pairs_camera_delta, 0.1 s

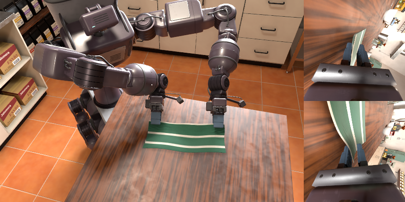R 17 88 1050, -6 99 -15, -12 -16 -98, 18. L 269 98 1015, -5 99 -15, -12 -15 -98, 18. Camera 850, -6 -69 -72

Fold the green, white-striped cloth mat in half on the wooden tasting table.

R: position x=+2 y=-16 z=+6 rotation rx=+0.1 ry=-0.1 rz=+0.0 | L: position x=+1 y=-16 z=+6
